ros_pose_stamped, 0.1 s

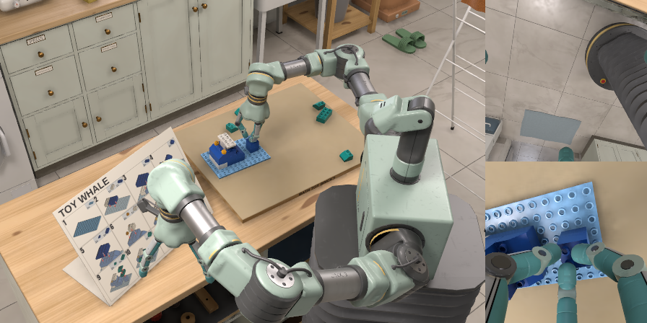R 416 -475 966, 12 -2 -99, -98 14 -12, 11, tips 0 -14 147, 11 8 147, -11 8 148. L 509 219 1198, 0 0 -100, 0 -100 0, 142, tips 0 82 147, 71 -41 147, -71 -41 147. Base. Camera 300 1015 2253, 7 -73 -68, -99 -10 1
right_pose: {position: {x: 0.4160, y: -0.4749, z: 0.9658}, orientation: {x: -0.653, y: 0.755, z: -0.046, w: 0.040}}
right_gripper: {position: 0.0115}
right_thumb: {thumb_x: 0.0000, thumb_y: -0.0140, thumb_z: 0.1469}
right_index: {index_x: 0.0114, index_y: 0.0079, index_z: 0.1475}
right_middle: {middle_x: -0.0110, middle_y: 0.0076, middle_z: 0.1475}
left_pose: {position: {x: 0.5090, y: 0.2190, z: 1.1980}, orientation: {x: -1.000, y: 0.000, z: 0.002, w: 0.001}}
left_gripper: {position: 0.1421}
left_thumb: {thumb_x: 0.0000, thumb_y: 0.0820, thumb_z: 0.1466}
left_index: {index_x: 0.0711, index_y: -0.0411, index_z: 0.1465}
left_middle: {middle_x: -0.0711, middle_y: -0.0410, middle_z: 0.1465}
base: {forward: 0.0000, left: 0.0000, turn_left: 0.000}

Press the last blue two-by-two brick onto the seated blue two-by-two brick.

right_pose: {position: {x: 0.4138, y: -0.4755, z: 0.9793}, orientation: {x: -0.651, y: 0.757, z: -0.046, w: 0.039}}
right_gripper: {position: 0.0288}
right_thumb: {thumb_x: 0.0000, thumb_y: -0.0136, thumb_z: 0.1470}
right_index: {index_x: 0.0209, index_y: 0.0132, index_z: 0.1511}
right_middle: {middle_x: -0.0247, middle_y: 0.0135, middle_z: 0.1522}
left_pose: {position: {x: 0.5077, y: 0.2188, z: 1.1990}, orientation: {x: -1.000, y: 0.000, z: 0.001, w: 0.000}}
base: {forward: -0.0001, left: 0.0000, turn_left: 0.000}
